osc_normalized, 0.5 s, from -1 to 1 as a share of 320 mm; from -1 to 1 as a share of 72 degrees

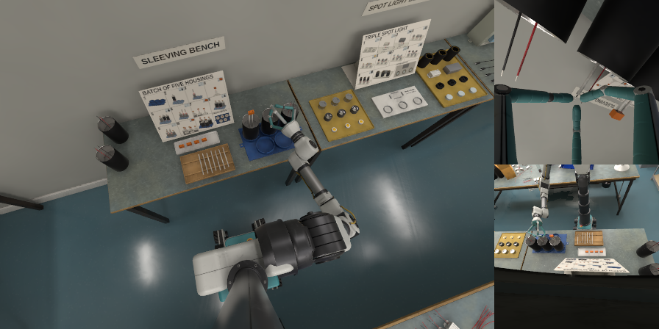R 666 -295 226, 94 33 3, -33 94 0, 15, tips 0 -14 167, 12 7 167, -12 7 167. Base. Camera 34 -23 1158, 35 -8 -93, -24 -97 0

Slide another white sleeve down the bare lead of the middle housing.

[-0.083, 0.275, -0.015, -0.071, 0.241, -0.044, 0.81, 0.000, -0.003, 0.001, 0.000, 0.000, 0.000, 0.000, 0.000, 0.000, 0.000, 0.000, 0.000]
